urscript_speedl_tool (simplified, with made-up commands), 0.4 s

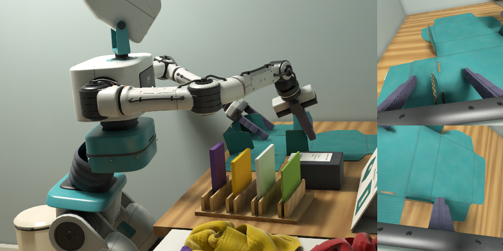R 354 481 1798, 40 87 28, 91 -34 -24, 0. L 251 532 2096, 75 62 -22, -29 1 -96, 128. Base. Camera 552, -2 23 97, 100 8 0

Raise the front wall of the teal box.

right: speedl(in_tool([0.017, -0.041, -0.043, -0.02, -0.16, -0.01]), a=5)
right: rq_move(255)
left: speedl(in_tool([0.000, 0.000, 0.000, 0.00, 0.00, 0.00]), a=5)
left: rq_move(0)
set_base([0.000, 0.000, 0.000])
